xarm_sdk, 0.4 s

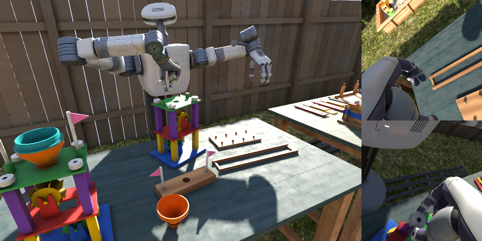R 362 -87 297, 0 0 -100, -62 78 0, 14, tips 15 24 125, 15 61 126, 7 45 62, -10 43 56, -22 42 51. L 480 320 302, 0 0 -100, -100 0 0, 60, tips 15 -9 124, 24 -84 125, 6 -84 125, -10 -40 66, -22 -40 59. Base. Camera 1243 -389 529, -85 34 -40, 39 92 -4
right.set_servo_cartesian([362.0, -86.9, 297.4, -179.9, -0.1, -141.5])
right.set_gripper_position(126)
right.move_thumb(15.3, 24.0, 124.6)
right.move_index(15.4, 61.3, 125.6)
right.move_middle(6.8, 45.3, 62.3)
right.move_ring(-10.4, 43.0, 55.7)
right.move_little(-21.9, 41.5, 51.1)
left.set_servo_cartesian([479.7, 320.3, 302.3, 180.0, 0.0, -89.8])
left.set_gripper_position(532)
left.move_thumb(14.9, -9.2, 124.4)
left.move_index(23.9, -84.2, 125.5)
left.move_middle(6.1, -84.3, 125.3)
left.move_ring(-9.6, -40.2, 65.6)
left.move_little(-21.6, -39.5, 59.0)
base.move(0.0, 0.0, 0.0)

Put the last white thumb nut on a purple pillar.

right.set_servo_cartesian([383.5, -45.2, 296.7, -180.1, 0.2, -132.7])
right.set_gripper_position(0)
right.move_thumb(17.0, 40.6, 120.7)
right.move_index(17.9, 46.2, 120.6)
right.move_middle(6.8, 45.4, 62.2)
right.move_ring(-10.1, 42.5, 55.8)
right.move_little(-21.5, 41.5, 51.2)
left.set_servo_cartesian([479.4, 320.0, 302.3, 180.1, -0.2, -89.8])
left.set_gripper_position(531)
left.move_thumb(14.8, -9.1, 124.4)
left.move_index(23.8, -84.8, 125.5)
left.move_middle(6.1, -84.6, 125.4)
left.move_ring(-9.6, -40.3, 64.8)
left.move_little(-21.4, -39.5, 59.1)
base.move(0.1, 0.1, 0.0)
